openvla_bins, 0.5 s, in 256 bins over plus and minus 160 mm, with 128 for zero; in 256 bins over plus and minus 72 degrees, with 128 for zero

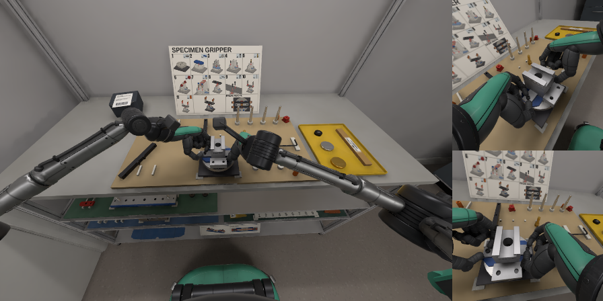R 16 11 508, -43 47 77, 37 -69 62, 2, tips 18 34 106, 19 59 107, 7 43 69, -10 41 62, -22 40 55. L -72 14 504, 38 76 52, -50 64 -58, 4, tips 18 -33 106, 19 -61 108, 7 -44 69, -10 -40 62, -22 -40 57. Base. Head -3 40. Camera 456, 1 -67 -74

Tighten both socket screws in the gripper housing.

128 129 127 129 73 66 6 128 128 128 128 128 128 128 128 128 128 128 128 128 128 128 128 128 129 128 73 67 11 128 128 128 128 128 127 128 128 128 128 128 128 128 128 128 128 128 128 128 128
